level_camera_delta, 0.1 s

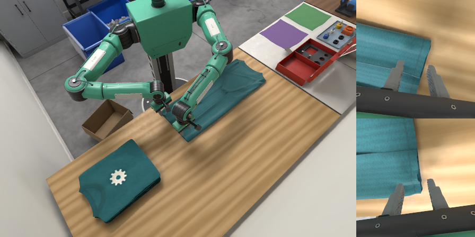R -149 1019 660, 5 100 4, -75 6 -66, 42. L -28 1014 531, 4 100 5, -76 6 -65, 42. Base. Camera 1900, -6 86 51, 100 7 0

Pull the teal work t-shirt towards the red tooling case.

R502513502501503499500 L491513493500503500500 B500500500
